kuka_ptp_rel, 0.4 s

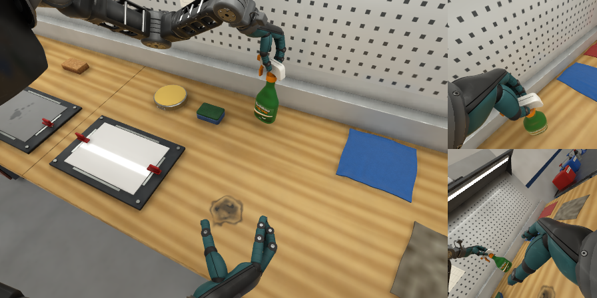R joints 45 6 -28 51 107 -65 -1, 621 44 257, -49 86 -12, 87 49 0, 91, tips 15 -7 124, 21 97 127, 4 101 126, -13 101 122. L joints 8 47 8 115 17 -102 79, 499 515 271, 24 -8 -97, -29 -96 1, 18, tips 15 -29 124, 23 -63 125, 6 -63 125, -10 -43 55. Torso joints 531. Camera 698 -106 701, -32 52 -79, 87 49 -3

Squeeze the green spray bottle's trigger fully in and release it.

R: GRIP(91.6)
L: PTP_REL {A1 -2.61, A2 -1.56, A3 -1.43, A4 -3.52, A5 -4.29, A6 2.39, A7 5.71}
L: GRIP(3.2)
